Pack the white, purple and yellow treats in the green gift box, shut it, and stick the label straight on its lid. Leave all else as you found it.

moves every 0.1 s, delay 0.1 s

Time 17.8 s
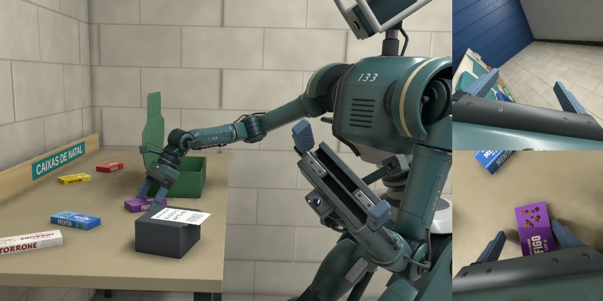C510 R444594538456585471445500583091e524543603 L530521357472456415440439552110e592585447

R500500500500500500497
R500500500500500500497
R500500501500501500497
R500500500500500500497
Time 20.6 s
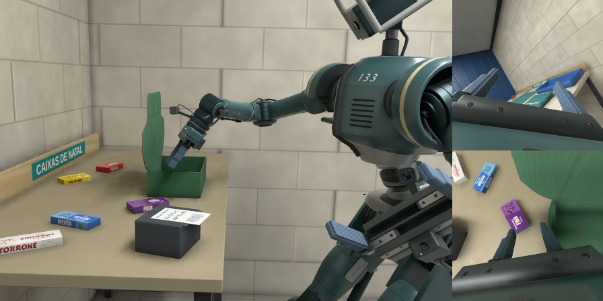C510 R459567555444582486477501597049e536530622 L541531359429458443433566534110e636580434

R503501548501512497500
R499505549501509498500 L500500500
R494508546500507499500
R492509537500504500500
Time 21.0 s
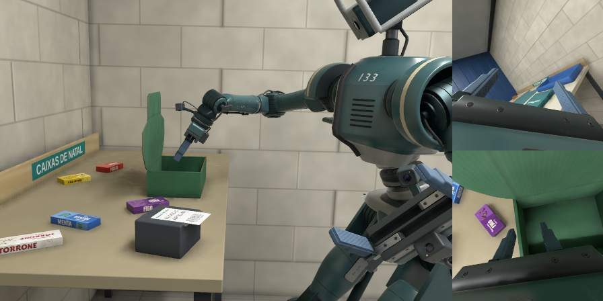C510 R462566578447585499499500600049e545523630 L542532359427461444438572531110e637579434

R493508527
R497505513
R499501504
R500500500
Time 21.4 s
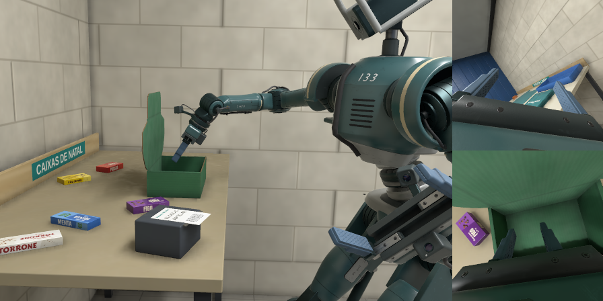C510 R460570589447585501502500600049e550520633 L542532359427461444437571531110e638579434

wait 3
R500500499
hold
hold
R499500497 L500500500499499499500
R495499486500498500500 L500500500492495494500
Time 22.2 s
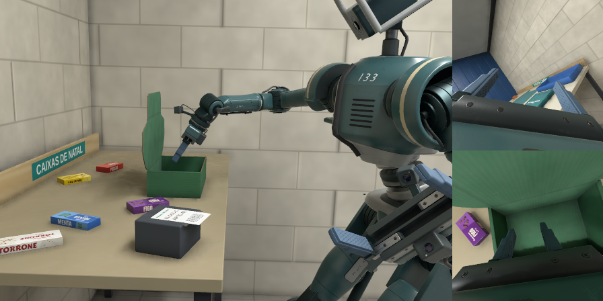C510 R460570589447585501502500600049e550520633 L542532359427461444438572531110e638579434

R491497473500495500506 L500500500483491487500
R489496460502491500500 L499500500473486479500
R490496452503488501509e472516479 L500500500465481473500
R494498452504485501500 L500500500461479471500
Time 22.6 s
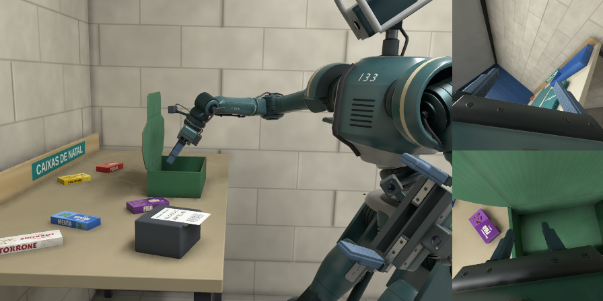C510 R456569576447585497492498600059e543526628 L542532359427461444455589496110e636580435

R498500454504483500509 L500500500461479471500
R500504456502483500500 L500500500461479470500
R500507459499483499509 L500500500462479470500
R498514462497483499500 L501500500461479470500
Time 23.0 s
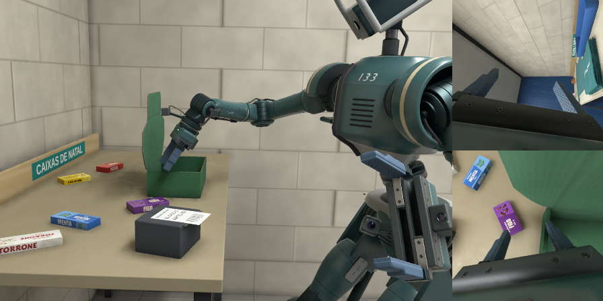C510 R455569556448585488468494595076e533531619 L542532359427461444506578437110e636579435

R495520466496484499500 L500500500463480471500
R491523474496487499500 L500500500470484477500
R489520483498491499500 L500500500478488484500
R493512492499496500500 L500500499488494491500
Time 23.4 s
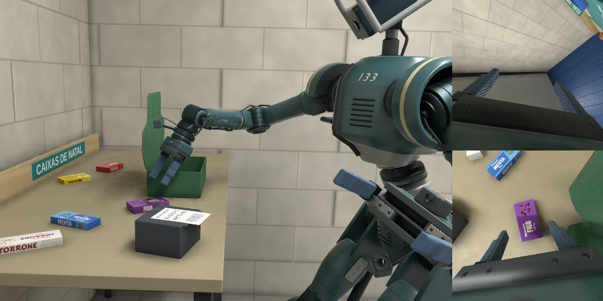C510 R452578543454585473448500586080e528536613 L542532359427461444548529417110e636579435

hold
R500501501
R500500501
hold
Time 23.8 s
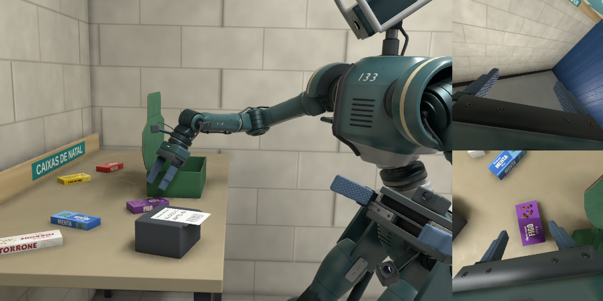C510 R451580541455585471447500585080e527538611 L542532359427461444552521417110e636579435

hold
hold
R500499501
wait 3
R497509497500499500504
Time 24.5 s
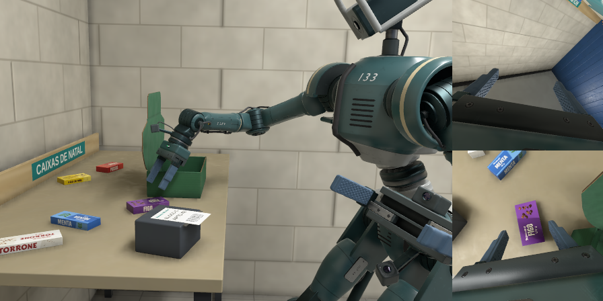C510 R451580542455585472447500585080e528538611 L542532359427461444552521417110e636579435

R493519494
R490527492
R489528491500500500497
R490525492
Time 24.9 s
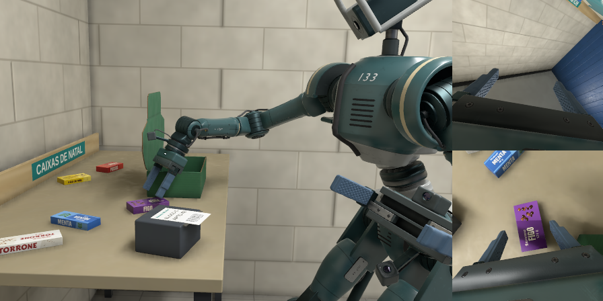C510 R448587540455585471446500584084e526541608 L542532359427461444552521417110e636579435

R492519494
R495510497
hold
hold
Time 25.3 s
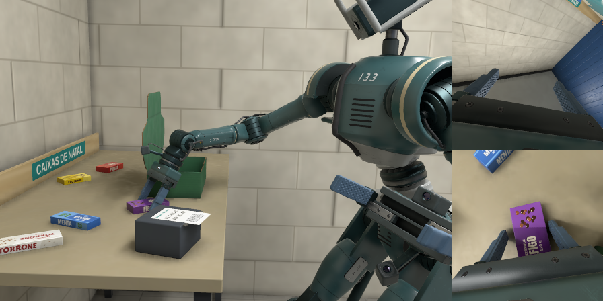C510 R445595537455585471446500584081e525544603 L542532359427461444552521417110e636579435

R500499500500500500497
hold
R500499500500500500497
R500500500500500500497
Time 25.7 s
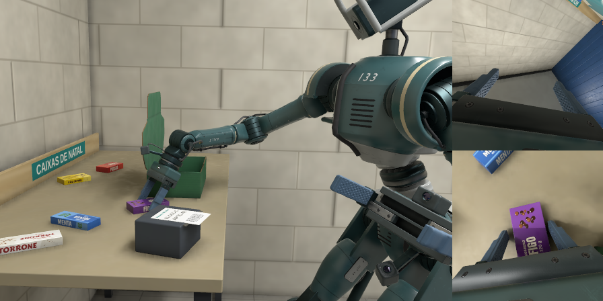C510 R445595537455585471446500584078e525544603 L542532359427461444552521417110e636579435

R500500500500500500497
R500500500500500500497
R500500499500500500497
R500500500500500500497
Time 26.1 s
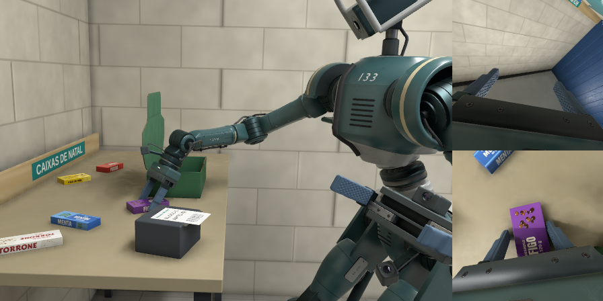C510 R445595537455585471446500584071e525544603 L542532359427461444552521417110e636579435

R500500500500500500497
R500500500500500500497
R500500500500500500497
R500500500500500500497
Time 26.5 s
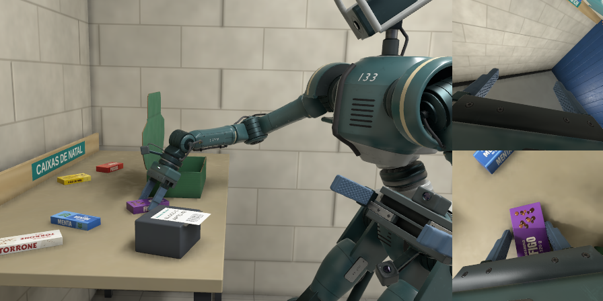C510 R445595537455585471446500584066e525544603 L542532359427461444552521417110e636579435

R500500500500500500497
R500500500500500500497
R500500500500500500497
R500500500500500500497
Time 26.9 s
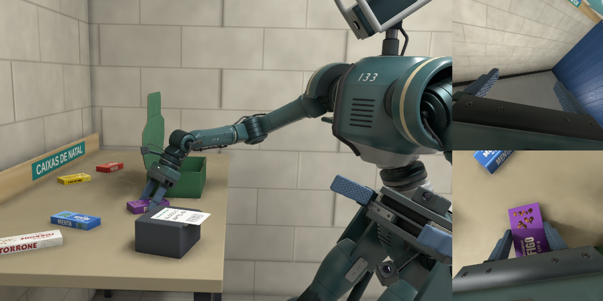C510 R444595537455585471446500584059e525544603 L542532359427461444552521417110e636579435

R500500500500500500497
R500500500500500500497
hold
R500500500500500500497
R500500500500500500497
R500500500500500500497
hold
R500500500500500500497
hold
R501498500 L500500500499499499500
R506488503 L500500500492495494500
R511476507 L500500500483491487500
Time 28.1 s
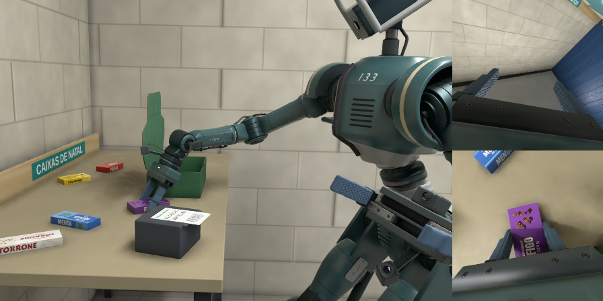C510 R445595537455585471446500584057e525544603 L542532359427461444553520418110e636579435

R514465510500505501500 L500500501473485479500
R517459512501510501500 L500500500465481473500
R519459518502514502500 L500500500462480470500
R521462524503515504500 L501500500461479470500
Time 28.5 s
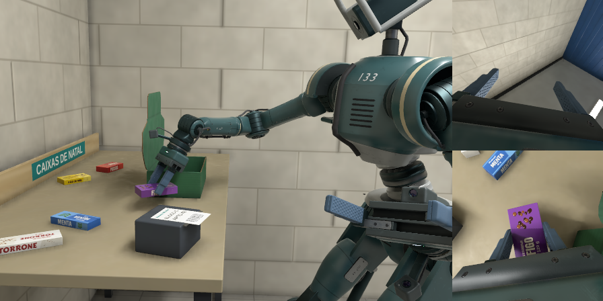C510 R450584540453584474450499587057e527539610 L542532359428461443566482428110e636580435

R521468531502516504500 L501499500461479471500
R520472536501516502500 L500500500461479471500
R519478540499515500500 L500500500461479470500
R517484544498514498500 L500500500463480471500
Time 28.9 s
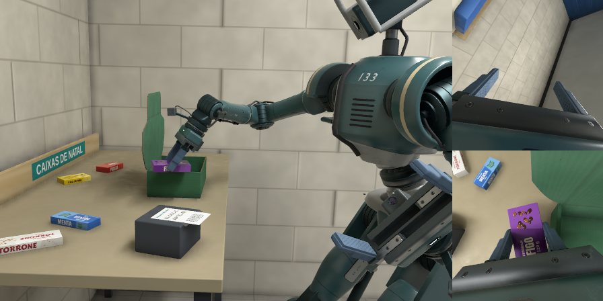C510 R459566553444582490474494596057e533532619 L542532359427460444555418487110e636580435

R511493547497513497500 L500499500470483477500
R505500548497512497500 L500500500478488483500
R497509546498510497500 L500500500489494491500
R491514543499508498500
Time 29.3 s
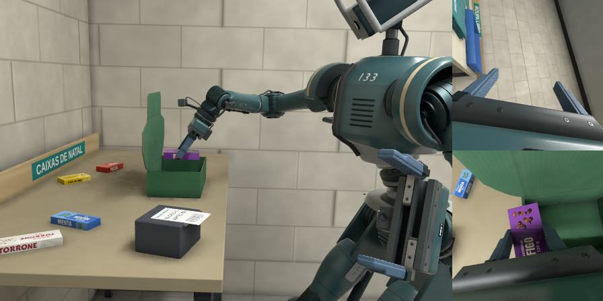C510 R464563573445584497493499600057e545523630 L542532359427460444520410538110e636580435

R489516534499506499500 L500500500500500500500
R490514524500504500500
R494508512
hold
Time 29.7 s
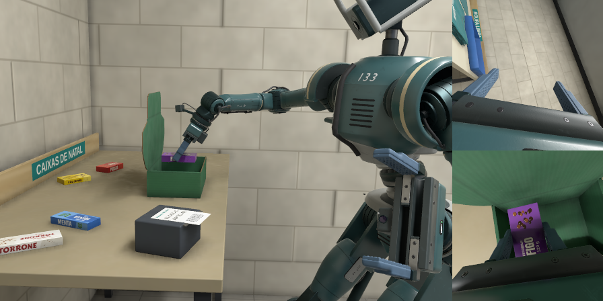C510 R460569589447585501503500600057e550520632 L542532359427461444517410541110e636579435

hold
hold
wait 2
R500500499
hold
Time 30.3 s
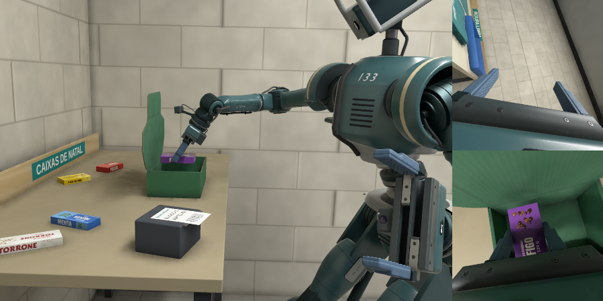C510 R460570589447585502503500600057e550520632 L542532359427461444517410541110e636579435

hold
hold
R496509500
R492519500
R489530500e493510495
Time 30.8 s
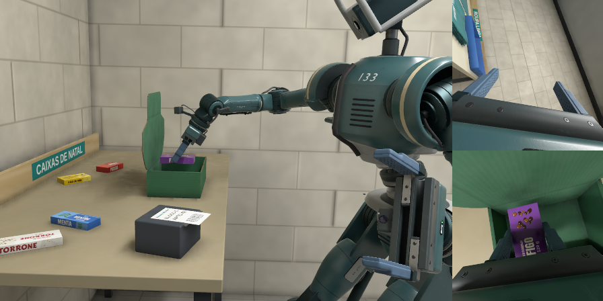C510 R459571589447585502503500600057e549521632 L542532359427461444517410541110e636579435

R489536501
R491536501
R495534500
R498525500
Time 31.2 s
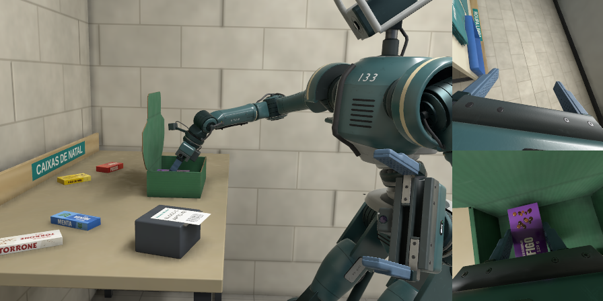C510 R455586589447585502503500600057e546527629 L542532359427461444517410541110e636579435

R500516500
R500507500
hold
hold
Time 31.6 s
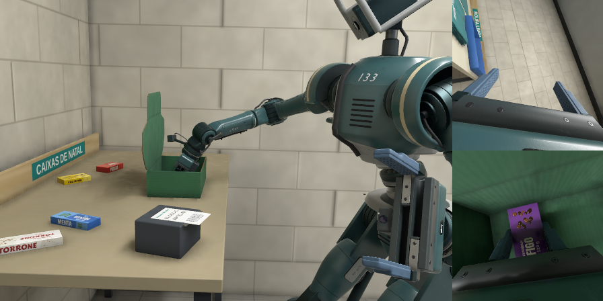C510 R454594589447585502503500600057e545530628 L542532359427461444517410541110e636579435

R500499500500500500514
hold
hold
hold
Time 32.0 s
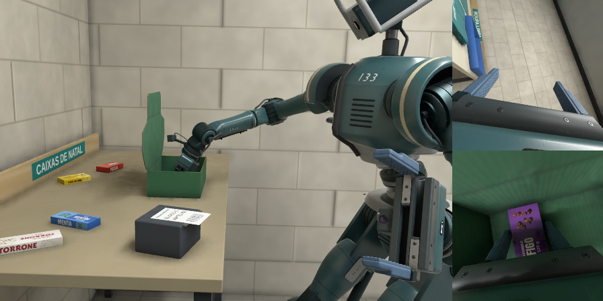C510 R454594589447585502503500600071e545530628 L542532359427461444517410541110e636579435

R501498500
R504487500
R508473500
R511462500
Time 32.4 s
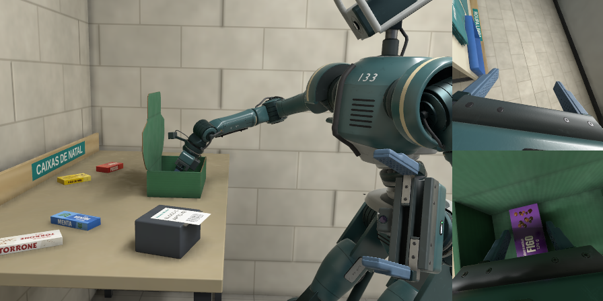C510 R455590589447585502503500600071e546529628 L542532359427461444517410541110e636579435

R513456502
R510459512500499500500
R505466524500498500503
R499474535499497499500
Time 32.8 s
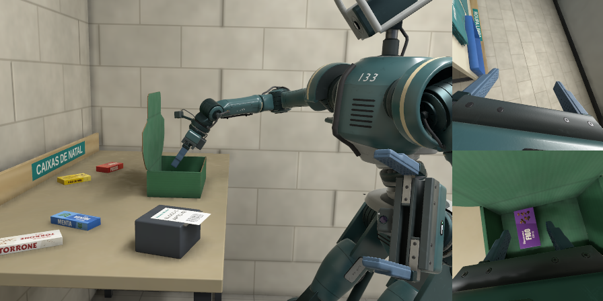C510 R460574591446584502502500600071e550520633 L542532359427461444517410541110e636579435

R494481542499496498500
R491486546500495498500
R491490548500495499503
R492494549500496500500
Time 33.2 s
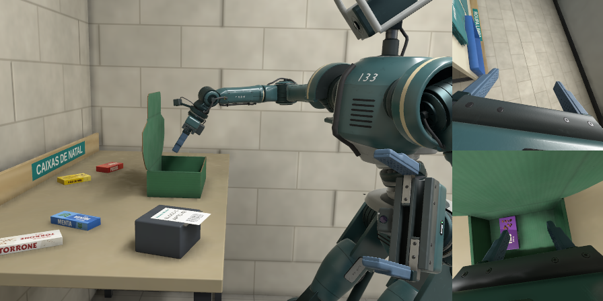C510 R458565609449586498497500600074e556512636 L542532359427461444517410541110e636579435

R494498549500497500500
R496503549500498501500
R498507550500499502503
R502511549501500503500
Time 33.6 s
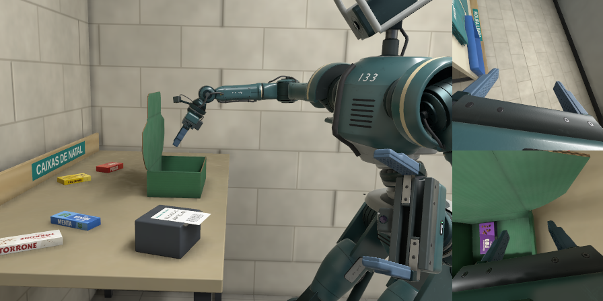C510 R455564633448586495492501600080e558510636 L542532359427461444517410541110e636579435

R506515547501501503500
R510518544500500502500
R512520541
R512519534501500501500
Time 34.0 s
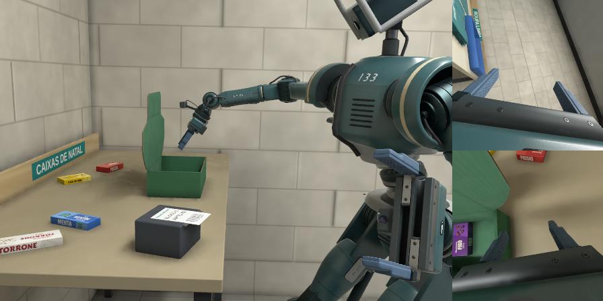C510 R458571653446584495492501600080e559510637 L542532359427461444517410541110e636579435

R510515524
R506508513
hold
hold
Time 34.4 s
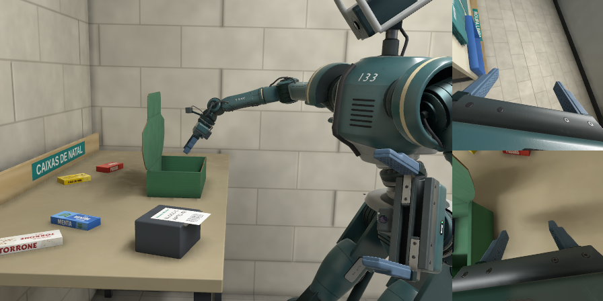C510 R462576662445583496492500600080e559510637 L542532359427461444517410541110e636579435

hold
hold
R500500500 B500498502
B499494504
B499491506
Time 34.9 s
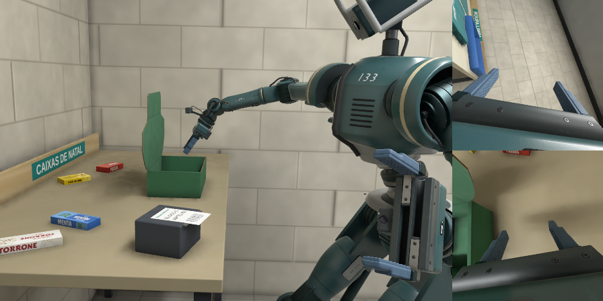C510 R462576662445584496492500600080e559511637 L542532359427461444517410541110e636579435

B499488508
B500486510
B499483512
B499480514
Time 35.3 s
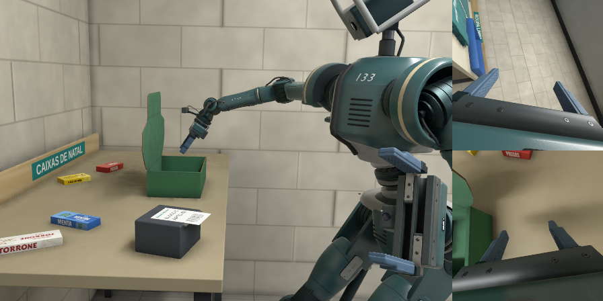C510 R457576663445584495490500599080e555510641 L545532362429461442516410541110e637579441

B499478516
B499475517
B499473519
B499471521
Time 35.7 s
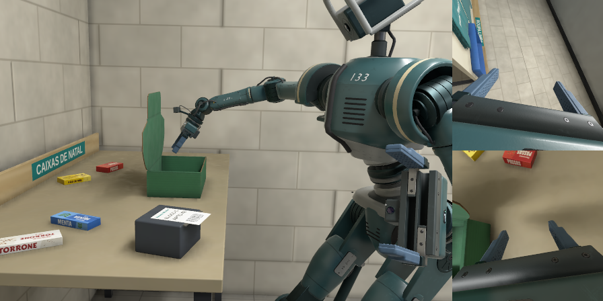C510 R450576665446584492486500599080e547511647 L549532368431461439515410542110e639579452

B499469522
B499467523
B499466524
B498464525
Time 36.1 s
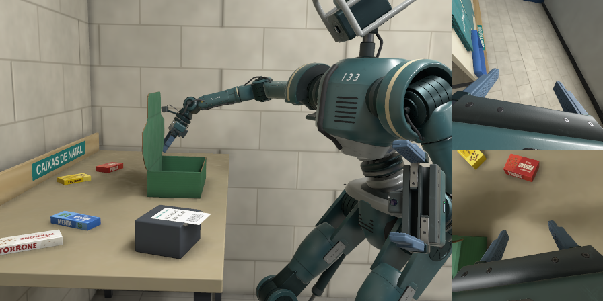C510 R436576668446584488478500598080e535511656 L557532379436461434511410543110e640579467

B498463526
L500500500 B499462527
B499462528
B499461528
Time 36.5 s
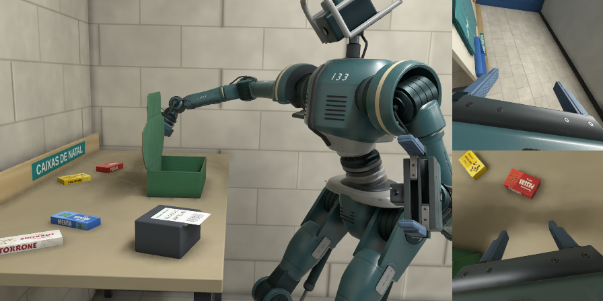C510 R422576670447584485472500596080e521511666 L563532390440460430509410543110e640579486

B498461528
B498460528
B499461527
B499461527
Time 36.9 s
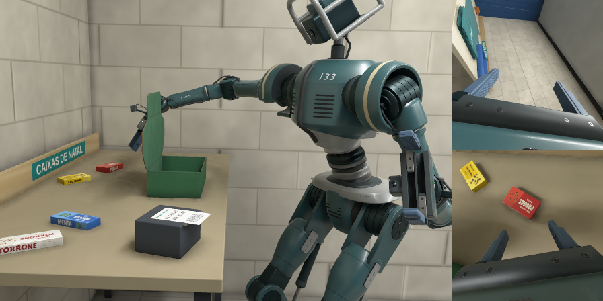C510 R404576670449584480463500593080e504511675 L571532405447461425504410544110e638579506

B499462527
B499462527
B499463526
B498464525
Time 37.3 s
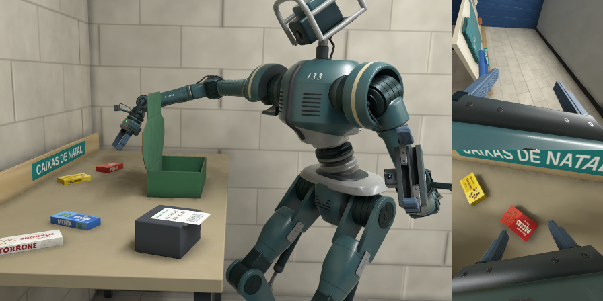C510 R389576669451584476456500590080e487511682 L575532417453461421501410544110e634579525

B498466524
B499468523
B499469522
B499471520
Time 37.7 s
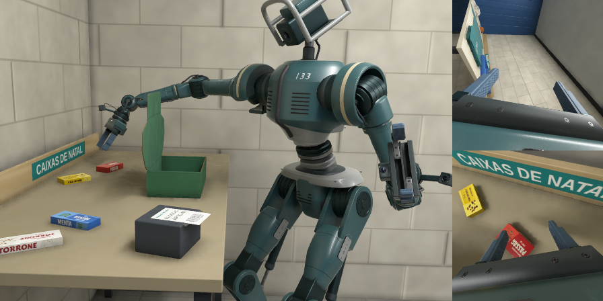C510 R373576667453584472449500586080e471511688 L580532431460461417497410544110e630579542

B499474519
B499476518
B499478516
B499481513
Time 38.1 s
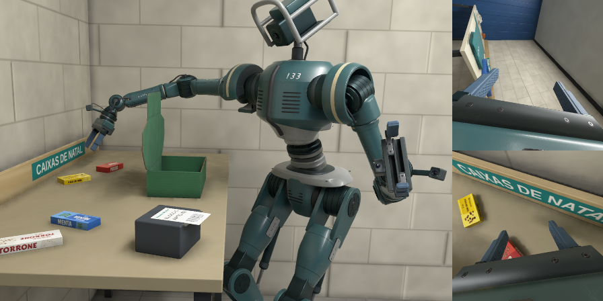C510 R362576665455584469444500583080e459511691 L582532441465461415495410544110e626579554

B499483511
B499486510
B499489508
B500492506
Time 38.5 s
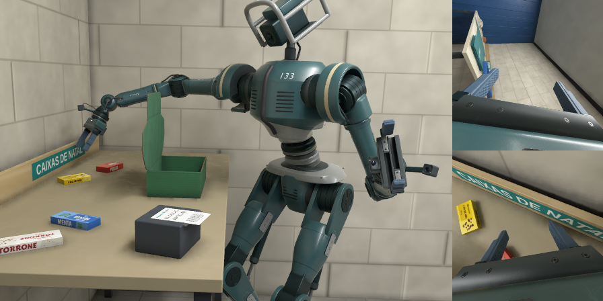C510 R356576664456584468441500581080e451511693 L583532447468461414493410544110e623579563

B500495504
hold
hold
hold
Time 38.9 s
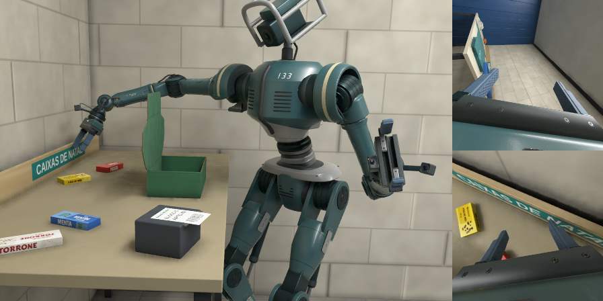C510 R352576662456584467440500580080e448511694 L583532450469461413492410544110e622579565

hold
hold
R501501487500499500500
R502503473500498499500
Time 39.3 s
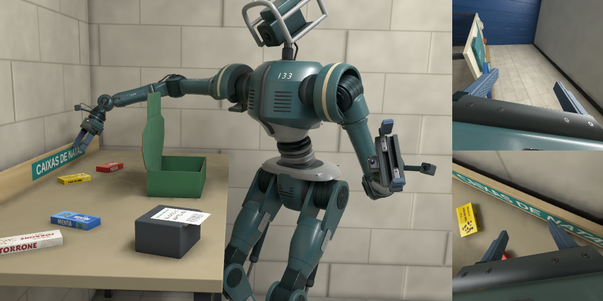C510 R353576662456584467440500580080e448511693 L583532450469461413493410544110e622579565

R507505462499497497500
R512505457499496496500
R516504455499495498500
R519503455500495500500
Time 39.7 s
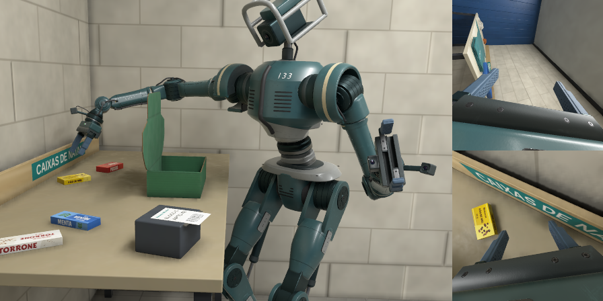C510 R356578648461585464436503577080e446514691 L583532450469461413493410544110e622579565

R521503457500496503500
R522502459499497505500
R519501467499498504500
R514501476
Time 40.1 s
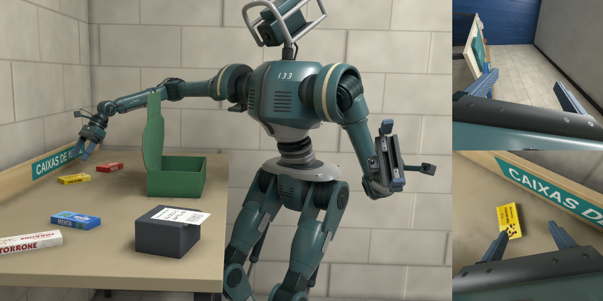C510 R365579627459583461431500573080e446514691 L583532450469461413493410544110e622579565

R507501487500499500500
hold
hold
R500500500
R500501499500500500497
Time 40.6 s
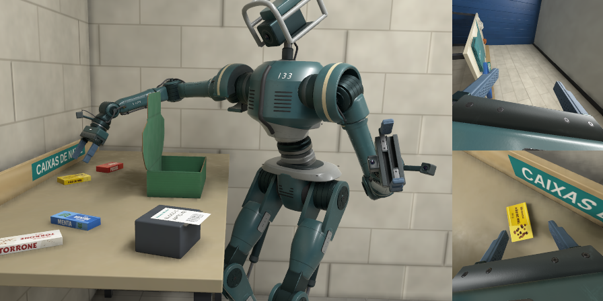C510 R368579622459582461430500572080e446515690 L583532450469461413493410544110e622579565

R500507491
R499515483500499500497
R497523478
R495527478500499500497
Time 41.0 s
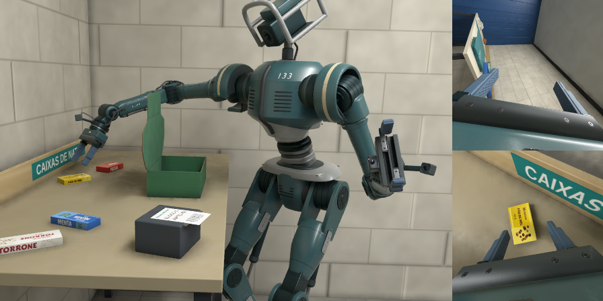C510 R368583618459582460430500571075e444519688 L583532450469461413493410544110e622579565

R493526482
R492521489500500500497
R495512495
R498505498500500500497
